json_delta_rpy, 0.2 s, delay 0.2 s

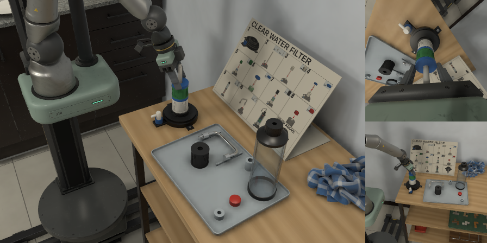R 329 350 153, 22 27 -94, -77 64 0, 55. Base. Camera 1289 -148 906, -67 35 -65, 47 88 0

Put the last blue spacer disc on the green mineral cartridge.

{"arm": {"grip": 0.63}}
